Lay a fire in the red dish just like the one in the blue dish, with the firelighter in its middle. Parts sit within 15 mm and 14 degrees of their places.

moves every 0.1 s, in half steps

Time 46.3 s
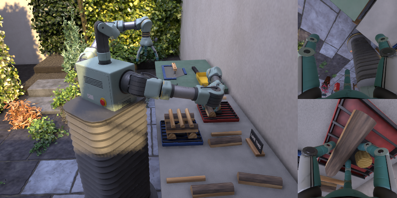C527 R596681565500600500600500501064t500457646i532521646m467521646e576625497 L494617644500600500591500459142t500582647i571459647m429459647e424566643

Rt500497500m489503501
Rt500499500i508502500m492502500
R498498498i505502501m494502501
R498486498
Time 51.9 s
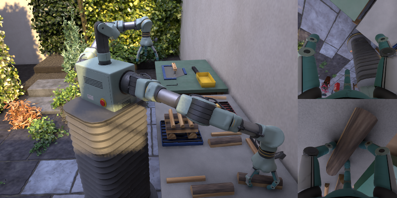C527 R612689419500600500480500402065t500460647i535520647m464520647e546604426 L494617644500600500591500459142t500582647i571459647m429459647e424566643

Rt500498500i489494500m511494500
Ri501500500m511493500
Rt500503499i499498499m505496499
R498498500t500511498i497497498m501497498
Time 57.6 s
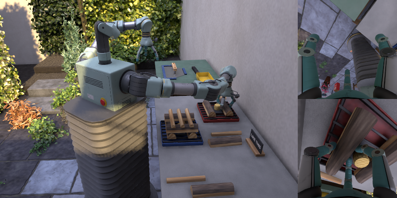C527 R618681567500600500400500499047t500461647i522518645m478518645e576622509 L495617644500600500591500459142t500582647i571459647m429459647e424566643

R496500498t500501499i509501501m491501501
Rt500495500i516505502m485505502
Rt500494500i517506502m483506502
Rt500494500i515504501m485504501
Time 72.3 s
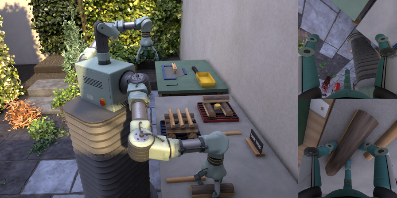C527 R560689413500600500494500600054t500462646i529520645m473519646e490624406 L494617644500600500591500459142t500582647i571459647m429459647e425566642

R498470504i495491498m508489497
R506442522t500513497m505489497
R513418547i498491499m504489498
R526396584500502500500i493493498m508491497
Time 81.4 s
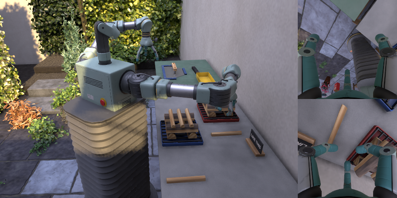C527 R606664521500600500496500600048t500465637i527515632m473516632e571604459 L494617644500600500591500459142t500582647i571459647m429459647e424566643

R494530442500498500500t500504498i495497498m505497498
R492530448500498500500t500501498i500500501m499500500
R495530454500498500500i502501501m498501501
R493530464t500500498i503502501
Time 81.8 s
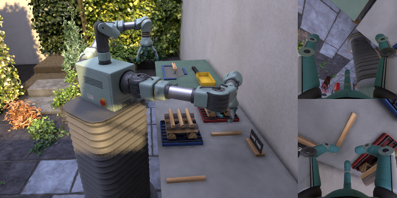C527 R605670513500600500494500600045t500468633i526515632m474515632e567606452 L494617644500600500591500459142t500582647i571459647m429459647e424566643

R496530472
R495530484
R497530490
R498530496
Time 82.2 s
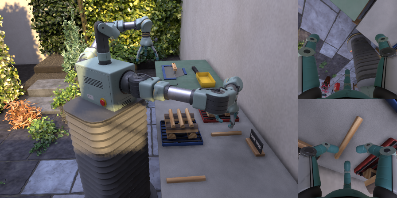C527 R605675509500600500494500600047t500468633i527516633m473516633e566607450 L494617644500600500591500459142t500582647i571459647m429459647e424566643

R498530498
R496528500
R496526500
R498522500
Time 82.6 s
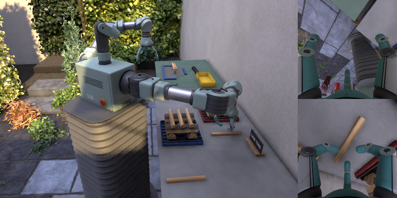C527 R605681509500600500494500600047t500468633i527516633m473516633e566608450 L495617644500600500591500459142t500582647i571459647m429459647e424566643

R498518500
R498512500
hold
hold
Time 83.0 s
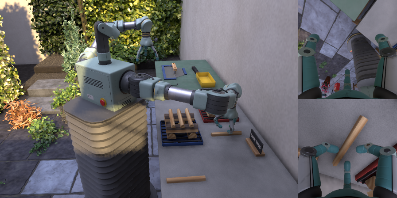C527 R605684509500600500494500600047t500468633i527516633m473516633e567609451 L495617644500600500591500459142t500582647i571459647m429459647e424566643

hold
hold
R498504500
R498514500
R498528500
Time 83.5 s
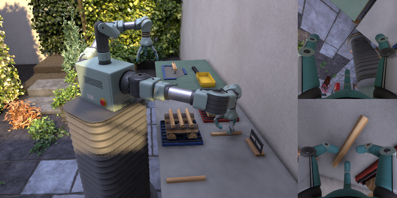C527 R605686509500600500494500600047t500468633i527516633m473516633e567609451 L494617644500600500591500459142t500582647i571459647m429459647e424566643

R498536500
R498536500
R498532500
R498522500
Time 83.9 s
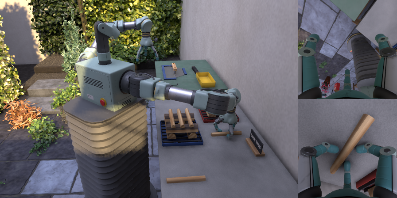C527 R605692509500600500494500600047t500468633i527516633m473516633e568610453 L495617644500600500591500459142t500582647i571459647m429459647e424566643

R498514500t500503500i496498500m504498500
Rt500511500i490494500m510494500
R498506498
R498506498498500500500t500512501i490495501m510494501
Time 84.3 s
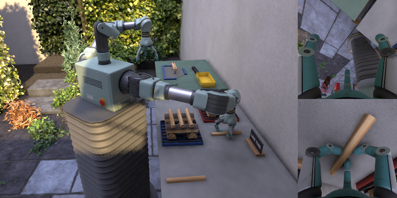C527 R605693509500600501494499600031t500477632i520511632m480512632e568610453 L494617644500600500591500459142t500582647i571459647m429459647e424566643

Rt500503501i490495501m510495501
Rt500498499i499499499m501499499
Rt500500498i498498497m502497497
Rt500503497i497497495m503497495
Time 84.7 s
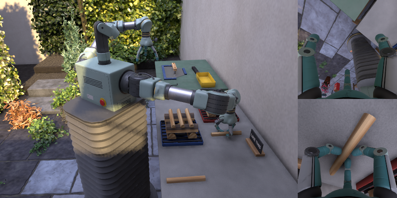C527 R605693509500600500494500600025t500476631i516510631m484510631e568610454 L494617644500600500591500459142t500582647i571459647m429459647e424566642

Ri497497497m503497497
Rt500506499i495496498m505496498
R498500498
R498488498
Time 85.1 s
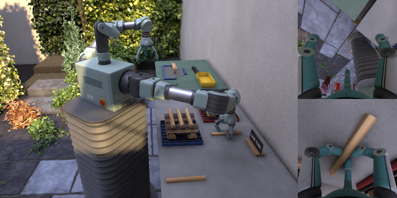C527 R605693509500600500494500600023t500477631i514511631m486511631e568610453 L494617644500600500591500459142t500582647i571459647m429459647e424566642

R496472502500498500500
R493442515500488500500
R488412535502472500500
R482390561500452500500e516472529 Le502502500
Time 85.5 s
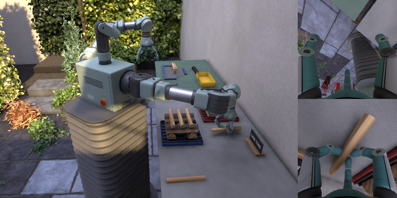C527 R605684512500600500485500599021t500477632i513510631m487510631e568609453 L495617644500600500591500459142t500582647i571459647m429459647e424566643

R478380586500434500500
R476378606500418500500
R472380614500410500500
R472392618500408500500
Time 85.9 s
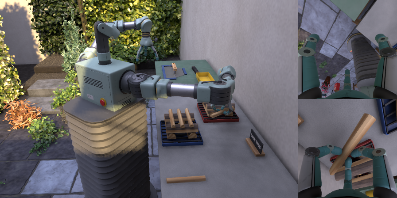C527 R601664529500600500443500582021t500477632i513510631m487510631e572603462 L494617644500600500591500459142t500582647i571459647m429459647e424566643

R470408618500408500500
R470438618500408500500
R470468616500408500500
R474502610500412500500e516480607
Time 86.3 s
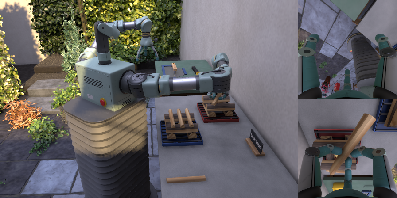C527 R596655549500600500409500542021t500477632i513510631m487510631e576597478 L494617644500600500591500459142t500582647i571459647m429459647e424566643

R477528602500420500500
R480542584500434500500
R483546565500448500500
R487536543500464500500
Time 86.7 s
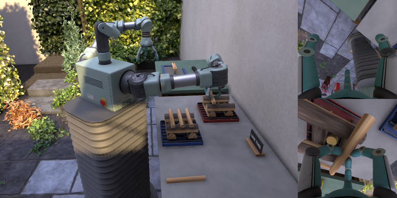C527 R594661562500600500400500509021t500477632i513510631m487510631e578596493 L495617644500600500591500459142t500582647i571459647m429459647e424566642

R490522525502478500500
R493508513
hold
R496498500
R498498498500500498500
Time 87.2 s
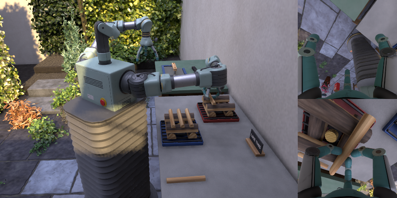C527 R593664565500600500400500499021t500477632i513510631m487510631e578598496 L494617644500600500591500459142t500582647i571459647m429459647e424566642

hold
hold
hold
R496500502
R496504504
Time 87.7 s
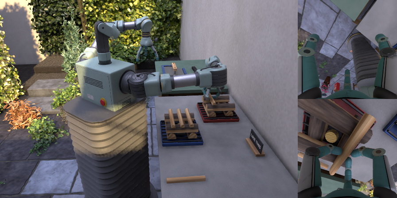C527 R593664565501600500400501499021t500477632i513510631m487510631e578598496 L494617644500600500591500459142t500582647i571459647m429459647e424566642

R496510504
R496512504
R496512502
R496508502i499496498
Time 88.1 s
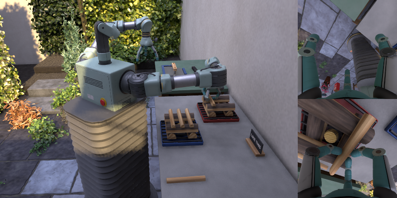C527 R593667566500600500400500499021t500477632i513510631m487510631e578599497 L494617644500600500591500459142t500582647i571459647m429459647e424566642

Rt500503498i502498499m499498499
Rt500499499i507501501m493501501
Rt500496500i511503502m489503502
Rt500495501i511504503m489504503
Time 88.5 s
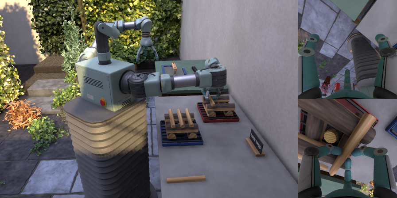C527 R593667566501600500400501499028t500476632i518511631m483511631e578600497 L494617644500600500591500459142t500582647i571459647m429459647e424566642

Ri508503502m492503502
Ri503501501m497501501
Rt500500501
R498496498t500501500
hold
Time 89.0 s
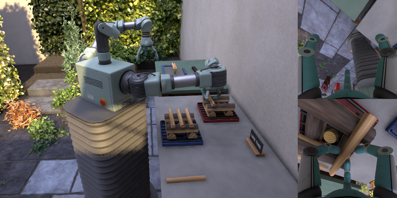C527 R593668566501600500400501499039t500473633i524514633m476514633e578600497 L494617644500600500591500459142t500582647i571459647m429459647e424566642

R498494498
R498484498
R496474498
R496474500e501504508
Re503526508
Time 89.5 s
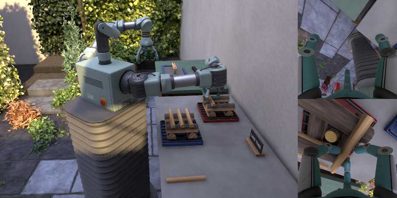C527 R593665566501600500400501499039t500473633i524514633m476514633e578599497 L495617644500600500591500459142t500582647i571459647m429459647e424566642

Re502540506
Re502546506
Re501548508 Le506504498
Re499550508
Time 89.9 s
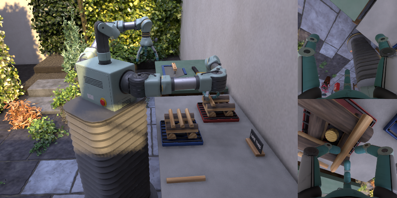C527 R593664566500600500400500499039t500473633i524514633m476514633e578605496 L494617644500600500591500459142t500582647i571459647m429459647e424566643

Re499548510
Re499544514
Re497546514
Re497544516
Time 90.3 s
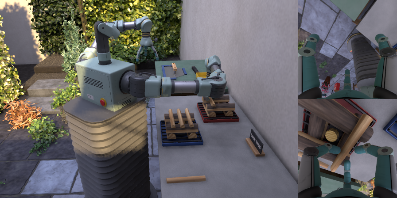C527 R593664566501600500400501499039t500473633i524514633m476514633e578613497 L494617644500600500591500459142t500582647i571459647m429459647e424566642

R493484488500504500500t500496500i503502500m497502500
R486462469500510500500
R473442438500520500500
R459434403500530500500
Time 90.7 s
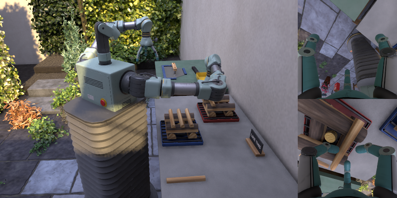C527 R591660562500600500400500503046t500469633i527515633m473515633e578614494 L495617644500600500591500459142t500582647i571459647m429459647e424566642

R447450371500540500500
R439468350500546500500
R436486340500550502500
R434494336498552502500
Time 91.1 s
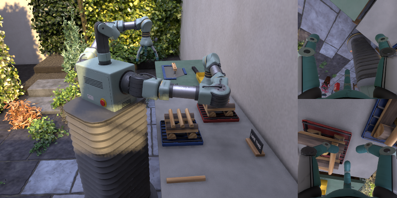C527 R583654540501600501404501527046t500469633i527515633m473515633e575612471 L494617644500600500591500459142t500582647i571459647m429459647e424566642

R434498336498554502500
R432498336498554500500
R432498336500552500500e394424339
R432496334500552500500e373406345
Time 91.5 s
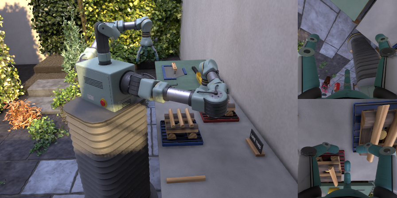C527 R574654516501600500415501552046t500469633i527515633m473515633e562605443 L495617644500600500591500459142t500582647i571459647m429459647e424566642

R432496334500552502500
R432496336500552502500
R434496336500552502500
R434496336500552500500e315456405
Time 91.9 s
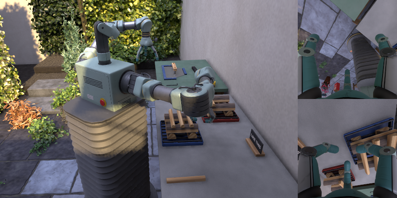C527 R563654488500600500434500575046t500469633i527515633m473515633e535590419 L494617644500600500591500459142t500582647i571459647m429459647e424566642

R434504336500554500500e308470422
R432518336500552500500e311488441
R434538338498552500500e320502457
R437558342498550500500e338518472
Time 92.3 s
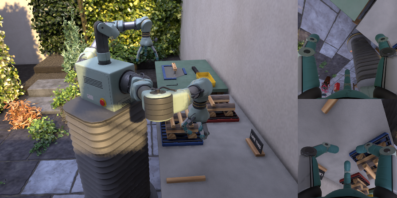C527 R552656458500600501463500593046t500469633i527515633m473515633e502587407 L494617644500600500591500459142t500582647i571459647m429459647e424566642

R446566366498542502500e383488492
R461554409498526502500e449414520
R476532448498516500500e516346551
R486516471498510498500e540352555
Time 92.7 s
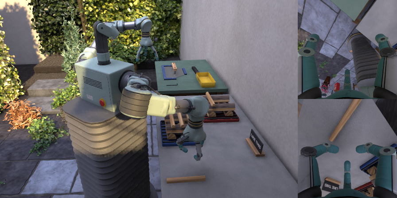C527 R545666440500600500481500598046t500469633i527515633m473515633e489578409 L494617643500600500591500459142t500582647i571459647m429459647e425566642

R490512479500510498500e535404542
R490514479500508498500e518458521
R490514477500506498500e509484509
R488514477500506500500e506494504
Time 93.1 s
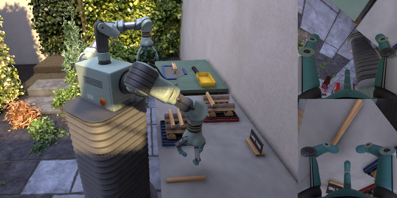C527 R543669436500600500486500599046t500469633i527515633m473515633e493565414 L495617644500600500591500459142t500582647i571459647m429459647e425566642

R488514479500506500500e504500502
R491514481500506500500e502506498
R490522479500508500500e502514494
R488540471500510500500e501526486
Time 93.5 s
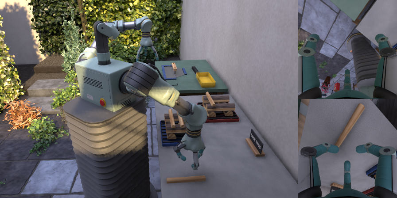C527 R542671433500600500489500599046t500469633i527515633m473515633e493565414 L494617644500600500591500459142t500582647i571459647m429459647e425566642

R485556465500510500500e517526489
R486560471500508500500e532520494
R491550483e542508501
R496534494e540500505
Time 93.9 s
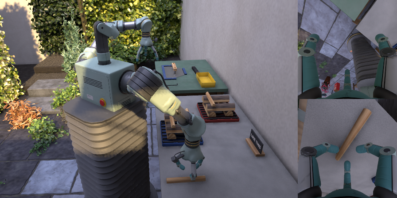C527 R540681428500600500495500600046t500469633i527515633m473515633e497569413 L494617644500600500591500459142t500582647i571459647m429459647e425566642

R498518500e530496506
R498506500e518496505
Re508496501
hold
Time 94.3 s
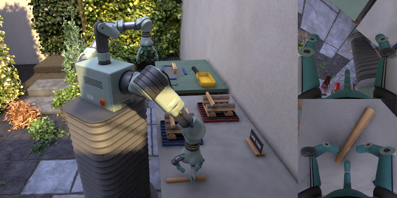C527 R540684428500600500495500600046t500469633i527515633m473515633e500569413 L495617644500600500591500459142t500582647i571459647m429459647e424566642

hold
hold
R498498500
hold
R496500500
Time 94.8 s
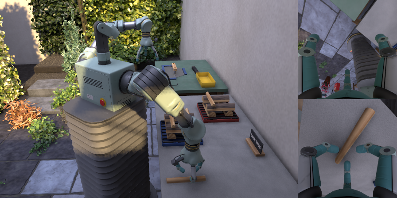C527 R540684428500600500495500600046t500469633i527515633m473515633e500569413 L494617644500600500591500459142t500582647i571459647m429459647e425566642

R496506502
R496516502500502498500
R498528502
R496536502
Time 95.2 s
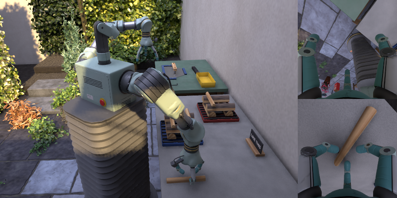C527 R540687428500600500496500600046t500469633i527515633m473515633e501571413 L494617644500600500591500459142t500582647i571459647m429459647e425566642

R498538502
R496532502
R498522500
R498512498t500505500i495497500m506497500
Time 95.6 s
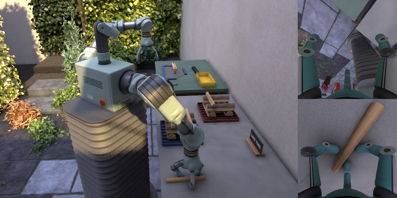C527 R540692428500600500496500600046t500469633i527515632m473515632e504575411 L495617644500600500591500459142t500582647i571459647m429459647e425566642

R498506498t500511500i490495500m510494500
Rm510494500
Rt500511500i490495500m510494500
Rt500497501i490495501m509495501
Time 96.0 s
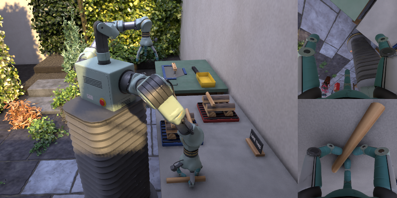C527 R540692428501600500496500600027t500478633i518512632m482512633e504575411 L494617644500600500591500459142t500582647i571459647m429459647e425566642

Rt500499499i500499499m501499499
Rt500501498i499498497m502497497
Rt500504497i498498496m503497496
hold
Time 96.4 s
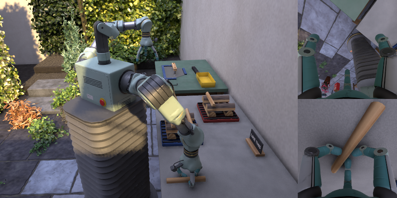C527 R540693428501600500496500600024t500477631i515511630m485511631e504576411 L494617644500600500591500459142t500582647i571459647m429459647e425566642

Rt500506499i496496498m505496498
R498498500
R498484500
R501464508500496500500
R510434527500492500500
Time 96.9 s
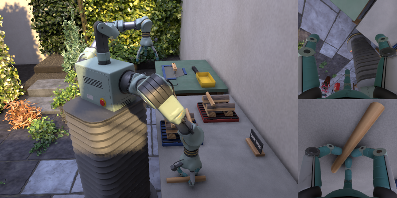C527 R540692428500600500496500600022t500477632i514511630m487511631e504574411 L494617644500600500591500459142t500582647i571459647m429459647e425566642

R522406555500482500500
R541388593500472500500
R555380622500462500500
R567380648502454500500
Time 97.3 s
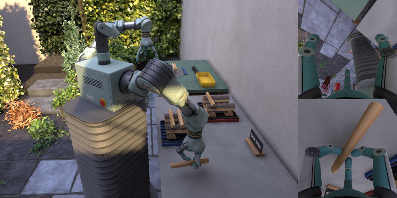C527 R546675441501600499482501598021t500477632i513510630m488511631e506563417 L494617644500600500591500459142t500582647i571459647m429459647e424566642

R571386657502450500500
R574398663502448500500
R574416663500448500500
R574444665502448500500
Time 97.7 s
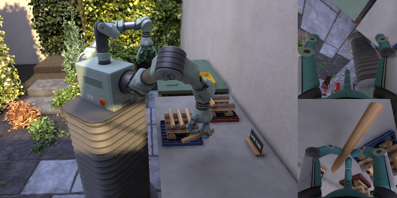C527 R559658467500600499455501589021t500477632i513510630m488511631e519556426 L495617644500600500591500459142t500582647i571459647m429459647e425566642

R574468663502450500500
R572486663502450500500
R571494657502452500500
R564496644502456500500
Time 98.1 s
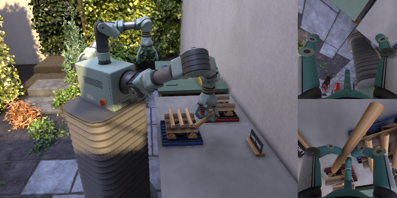C527 R571654494500600499431501572021t500477632i513510630m488511631e543562438 L495617644500600500591500459142t500582647i571459647m429459647e424566642

R557496630502460500500
R553494621502462498500
R553494619502462498500e572510609
R555494620504462498500e559488626
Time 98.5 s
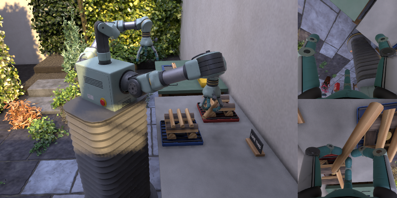C527 R581654515500600498417501555021t500477632i513510630m488511631e559568454 L495617644500600500591500459142t500582647i571459647m429459647e424566642

R560496632504460500500
R565496646502454500500
R569496657502450500500
R572496661502448498500
